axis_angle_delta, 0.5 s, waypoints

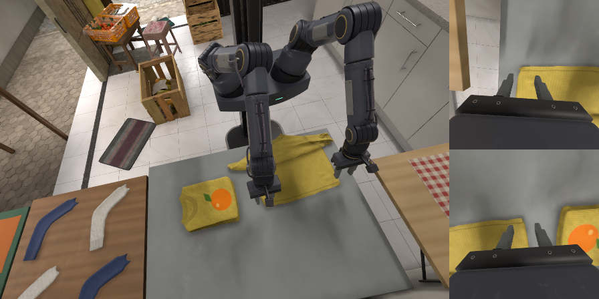R 623 -148 97, 17 0 -98, 0 -100 0, 44. L 598 176 98, 18 0 -98, 0 -100 0, 44. Base. Camera 866 -241 911, -53 -1 -85, 20 97 -14

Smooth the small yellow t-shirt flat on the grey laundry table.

right position: -0.4 1.3 -8.1; rotation: -0.14 0.79 0.59 0.1
left position: -0.6 0.3 -8.0
